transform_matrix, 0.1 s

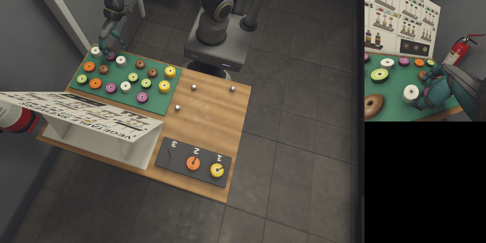R 351 -336 68, 24 31 -92, 79 -62 0, 51, tips 13 7 105, 18 71 105, 4 72 105. Base. Camera 771 81 690, -33 -10 -94, -32 95 1
matrix: 0.566 0.788 0.242 0.351 0.725 -0.616 0.309 -0.336 0.393 0.001 -0.920 0.068; gripper: 0.051; thumb: 0.013 0.007 0.105; index: 0.018 0.071 0.105; middle: 0.004 0.072 0.105
base: 0.000 0.000 0.000

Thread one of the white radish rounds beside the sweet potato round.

matrix: 0.566 0.788 0.243 0.353 0.725 -0.616 0.309 -0.334 0.393 0.001 -0.920 0.065; gripper: 0.052; middle: 0.003 0.072 0.106
